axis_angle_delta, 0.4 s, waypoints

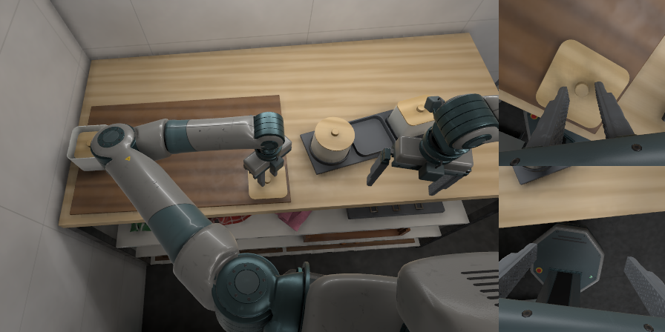R 382 -59 225, 0 0 -100, 0 -100 0, 128. L 427 259 44, 0 -1 -100, 78 -63 1, 38. Base. Camera 44 210 922, 42 11 -90, 18 -98 -4

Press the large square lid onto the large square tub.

right position: 0.0 0.0 0.0; rotation: 0.98 0.18 -0.02 0.1
left position: 0.1 -0.1 -1.2
base: 0.0 0.0 0.0
